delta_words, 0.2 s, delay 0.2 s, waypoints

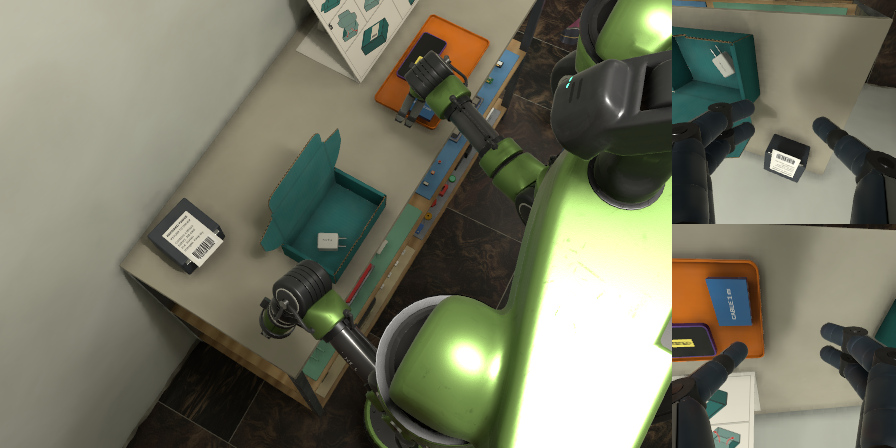R 104 1410 825, -23 97 2, -42 -8 -90, 66, tips 0 -42 145, 12 41 146, -12 41 146. L -162 1344 354, -6 91 40, -57 30 -77, 53, tips 0 35 145, 12 -35 146, -12 -34 147. Base. Camera 2325, -4 93 36, 100 5 0

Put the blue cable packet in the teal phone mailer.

R right 33 down 18 away 52 tipaway 3 cw 11 tipright 4 open 2t500500500i500501500m500501500 L right 0 open 1t500500499i500500500m500499500 B500501500
